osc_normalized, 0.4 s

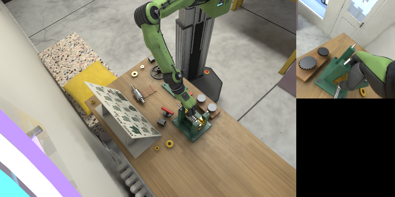R 493 -408 118, 1 -3 -100, 95 31 0, 36, tips 15 21 124, 21 72 125, 3 72 125, -13 72 122. Base. Camera 886 -692 1071, -49 11 -86, 40 91 -11

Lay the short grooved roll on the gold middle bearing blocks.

[-0.002, 0.000, 0.016, 0.000, 0.000, 0.000, 0.18, 0.000, 0.000, 0.000, 0.000, 0.006, 0.000, 0.006, 0.005, 0.000, 0.000, 0.000, 0.000, 0.000, 0.000, 0.000]
